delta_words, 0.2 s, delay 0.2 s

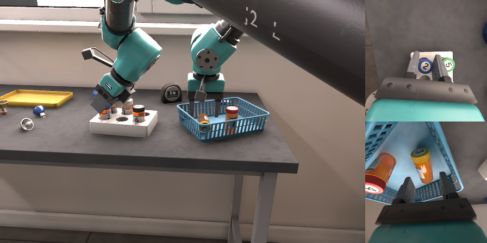R 65 284 771, 0 99 17, -100 0 0, 57. L -212 260 747, -61 77 20, 32 0 95, 31. Camera 335, 1 38 92, 100 -2 0

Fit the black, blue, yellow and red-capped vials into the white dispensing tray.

R down 25 away 4 tipaway 0 L down 1 tipaway 0 close 10
